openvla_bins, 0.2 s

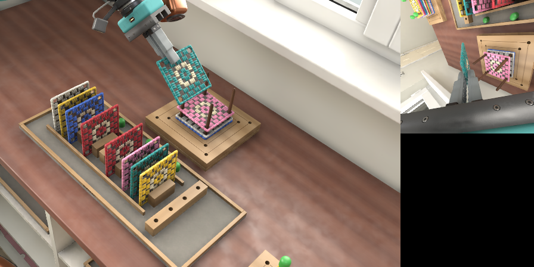R -61 -155 960, 56 79 24, -57 16 80, 5. Camera 1593, 11 -71 -70

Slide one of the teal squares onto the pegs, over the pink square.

138 128 143 107 142 111 1
